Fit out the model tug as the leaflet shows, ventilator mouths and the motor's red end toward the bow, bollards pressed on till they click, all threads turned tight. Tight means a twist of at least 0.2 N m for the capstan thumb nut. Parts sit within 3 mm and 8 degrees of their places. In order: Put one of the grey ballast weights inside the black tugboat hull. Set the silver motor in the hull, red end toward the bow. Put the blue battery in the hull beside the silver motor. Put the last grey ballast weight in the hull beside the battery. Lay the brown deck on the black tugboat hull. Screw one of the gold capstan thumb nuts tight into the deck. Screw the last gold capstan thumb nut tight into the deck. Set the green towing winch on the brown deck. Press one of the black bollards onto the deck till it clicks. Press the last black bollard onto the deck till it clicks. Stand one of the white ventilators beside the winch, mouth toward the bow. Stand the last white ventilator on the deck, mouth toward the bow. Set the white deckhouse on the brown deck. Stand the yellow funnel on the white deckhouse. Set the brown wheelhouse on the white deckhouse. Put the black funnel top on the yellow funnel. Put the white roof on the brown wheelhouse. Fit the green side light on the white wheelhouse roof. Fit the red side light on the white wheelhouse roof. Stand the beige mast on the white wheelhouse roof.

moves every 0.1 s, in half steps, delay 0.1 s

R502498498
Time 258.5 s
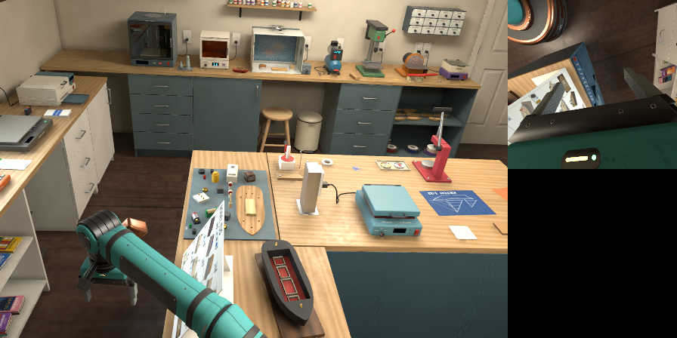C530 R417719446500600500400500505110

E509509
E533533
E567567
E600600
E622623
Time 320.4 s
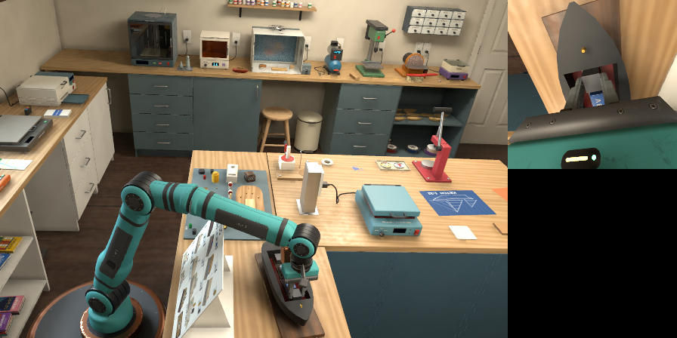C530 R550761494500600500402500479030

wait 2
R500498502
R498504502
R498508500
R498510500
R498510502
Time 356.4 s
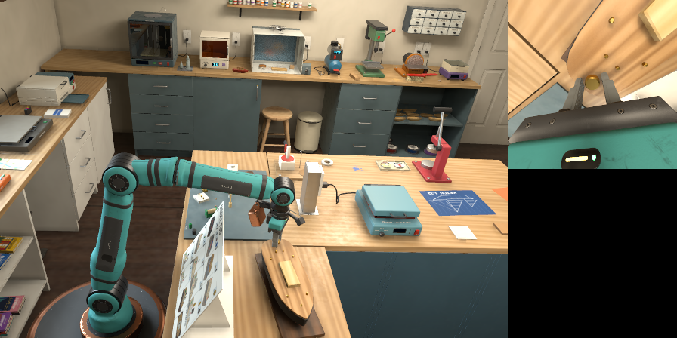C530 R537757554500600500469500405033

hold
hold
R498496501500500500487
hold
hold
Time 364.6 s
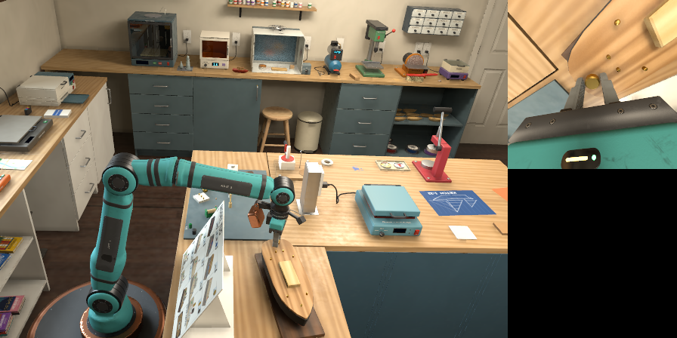C530 R537757554500600500471500404025

hold
R498498501500506500495
R498498501500542500500
R498498501500586500500
R497498499500620500500
R497498499500634500500
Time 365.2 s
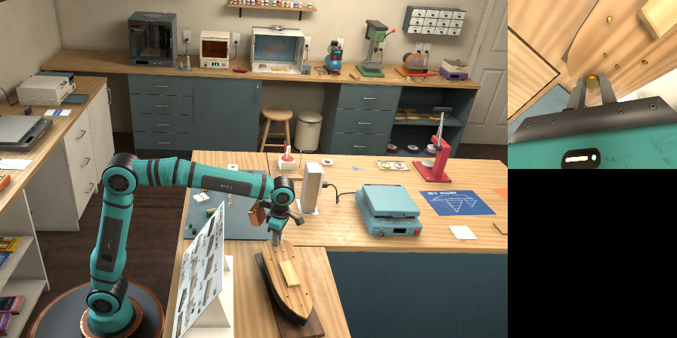C530 R537757554500600500452500412025

R499498498500638500500
R498498499500638500500
R498498499500638500500
R498498499500638500500
R498498500500640500500
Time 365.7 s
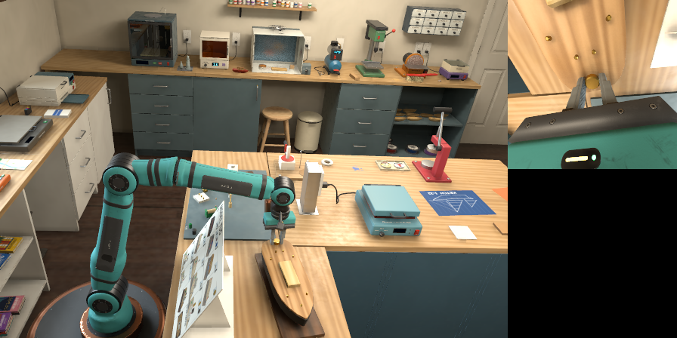C530 R537757554500600500400500493025

R498498500500640500500
R498498501499640498500
R497496499499638498500
R499496499499638499500
R498496499498638499500
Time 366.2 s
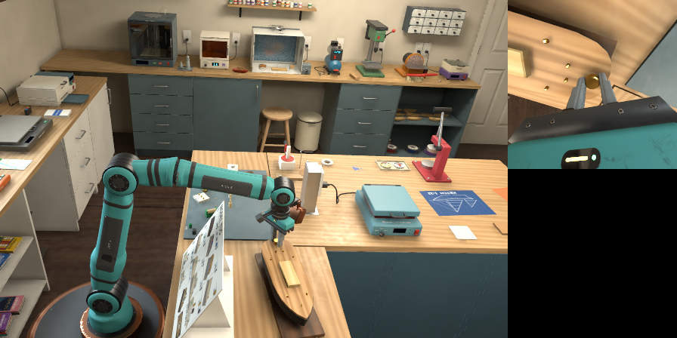C530 R537757554500600500443500582025

R498496499498638499500
R498496500498640500500
R498496500498640500500
R498496500498640500500
R497496499498638501500
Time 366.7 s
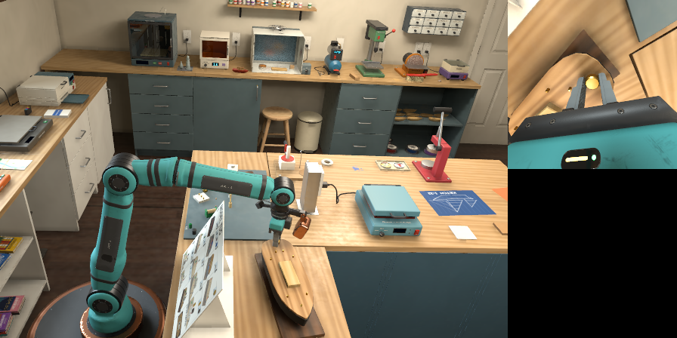C530 R537757554500600500541500591025

R497496500498638501500
R499496499500638500500
R498496499498638499500
R498496499498638499500
R498496500498640500500
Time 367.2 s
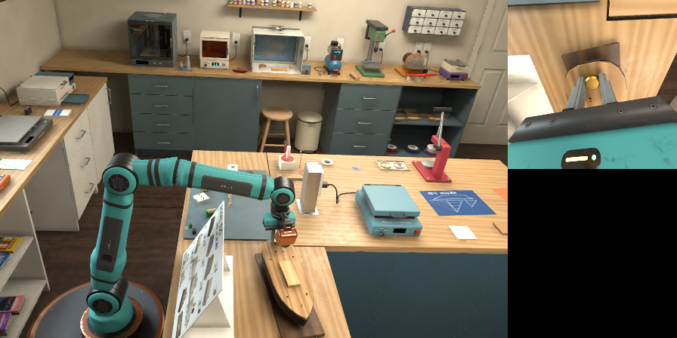C530 R537757554500600500600500502025

R498496500500640500500
R498496501500640500500
R497496499500638500500
R497496500500634500500
R498496499500598500500
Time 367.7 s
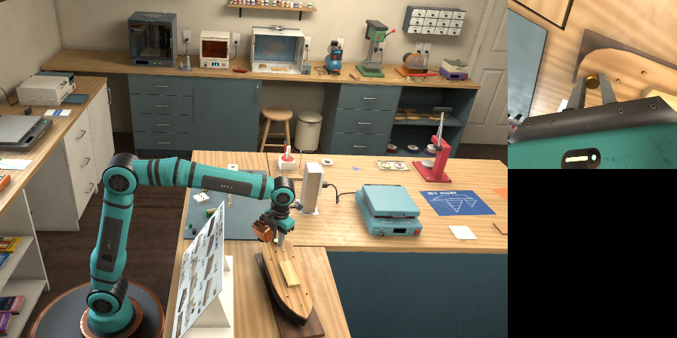C530 R537757554500600500554500416025

hold
R498496499500518500500
hold
hold
hold
